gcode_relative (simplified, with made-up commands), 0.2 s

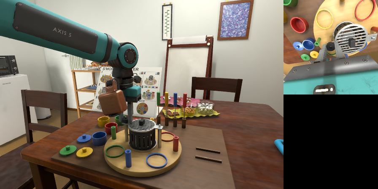R 490 -176 122, 0 0 -100, 10 -99 0, 25. Camera 36 -459 359, 87 41 -27, 42 -91 -3

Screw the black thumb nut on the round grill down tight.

G91 G1 X-0.7 Y-0.5 Z0.0 A0.0 B0.1 C-0.2 S37.2
